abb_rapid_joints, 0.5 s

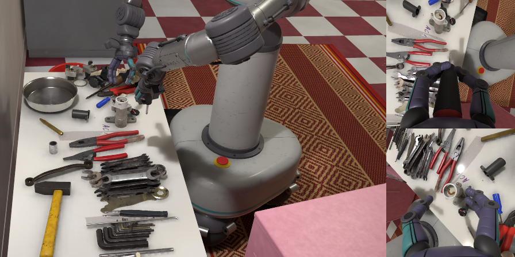R joints 86 21 40 92 40 4 -10, 336 -33 128, 18 56 -81, 64 -69 -33, 46, tips 0 -31 96, 8 26 97, -8 25 97. L joints 87 52 55 107 -70 -34 47, 287 131 177, -6 -52 -85, -97 -16 17, 7, tips 0 10 95, 8 -5 95, -8 -12 96. Torso joints 15. Camera 475 1153 838, -24 -78 -58, -97 21 11
T_ROB_R: MoveAbsJ [86.3,21.0,39.7,92.0,40.2,3.8,-10.3], vmax, fine, tool0;
T_ROB_R: g_MoveTo 45.8;
T_ROB_R: Set_thumb [0.0,-31.3,96.3];
T_ROB_R: Set_index [7.6,26.3,97.3];
T_ROB_R: Set_middle [-7.6,25.4,97.0];
T_ROB_L: MoveAbsJ [87.2,52.2,55.4,106.5,-70.1,-34.4,46.5], vmax, fine, tool0;
T_ROB_L: g_MoveTo 7.0;
T_ROB_L: Set_thumb [0.0,9.8,95.0];
T_ROB_L: Set_index [7.6,-5.3,94.5];
T_ROB_L: Set_middle [-7.6,-11.7,95.8];
Set_torso [15.0];

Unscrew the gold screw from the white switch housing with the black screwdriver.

T_ROB_R: MoveAbsJ [103.3,-14.0,9.4,88.4,63.7,-8.6,11.4], vmax, fine, tool0;
T_ROB_R: g_MoveTo 18.8;
T_ROB_R: Set_thumb [0.0,-16.0,96.3];
T_ROB_R: Set_index [7.6,12.5,97.4];
T_ROB_R: Set_middle [-7.6,11.9,97.1];
T_ROB_L: MoveAbsJ [73.3,61.6,66.8,99.8,-52.6,-40.2,-0.6], vmax, fine, tool0;
T_ROB_L: g_MoveTo 0.0;
T_ROB_L: Set_thumb [0.0,-9.2,84.0];
T_ROB_L: Set_index [7.6,1.7,91.4];
T_ROB_L: Set_middle [-7.6,9.7,84.2];
